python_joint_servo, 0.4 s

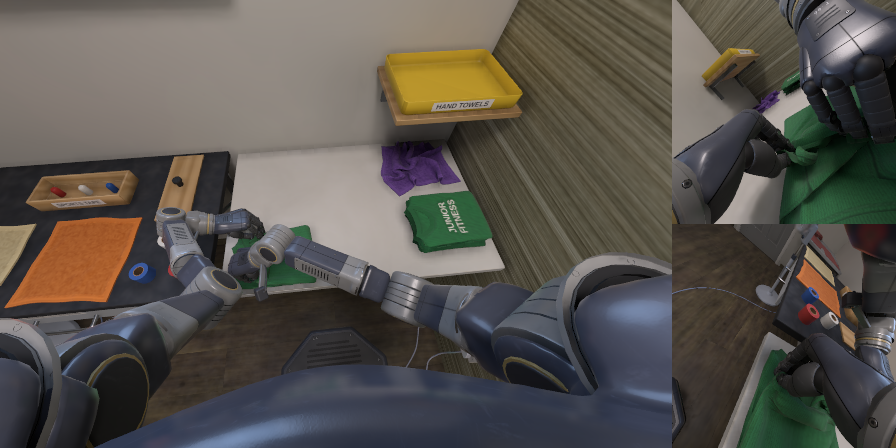R joints -27 27 -37 67 32 -55 -28, 339 216 846, 1 1 -100, 12 99 1, 0, tips 13 43 124, 22 52 126, 3 52 125, -12 47 122, -28 49 109. L joints 10 34 36 42 35 -106 -115, 475 201 846, -1 -47 -88, -17 87 -46, 0, tips 13 -39 124, 22 -50 126, 4 -51 126, -13 -47 122, -28 -49 109. Torso joints 692. Base. Head -6 60. Camera 100 -6 1536, 49 -5 -87, -11 -99 0
right.servo_j([-0.472, 0.470, -0.642, 1.170, 0.561, -0.955, -0.490])
right.gripper.move(0.000)
right.move_thumb(0.013, 0.043, 0.124)
right.move_index(0.022, 0.052, 0.126)
right.move_middle(0.003, 0.052, 0.125)
right.move_ring(-0.012, 0.047, 0.122)
right.move_little(-0.028, 0.049, 0.109)
left.servo_j([0.183, 0.595, 0.630, 0.725, 0.616, -1.845, -2.002])
left.gripper.move(0.000)
left.move_thumb(0.013, -0.039, 0.124)
left.move_index(0.022, -0.050, 0.126)
left.move_middle(0.004, -0.051, 0.126)
left.move_ring(-0.013, -0.047, 0.122)
left.move_little(-0.028, -0.049, 0.109)
torso.move(0.692)
base.move(0.000, 0.000, 0.000)
head.move(-0.106, 1.048)

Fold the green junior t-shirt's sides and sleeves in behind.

right.servo_j([-0.455, 0.442, -0.626, 1.144, 0.697, -0.841, -0.640])
right.move_thumb(0.022, 0.087, 0.096)
right.move_index(0.018, 0.025, 0.112)
right.move_middle(0.005, 0.038, 0.118)
right.move_little(-0.028, 0.050, 0.109)
left.servo_j([0.202, 0.603, 0.625, 0.706, 0.606, -1.846, -2.014])
left.move_thumb(0.022, -0.081, 0.098)
left.move_index(0.017, -0.023, 0.111)
left.move_middle(0.005, -0.036, 0.118)
left.move_ring(-0.013, -0.048, 0.122)
left.move_little(-0.028, -0.050, 0.109)
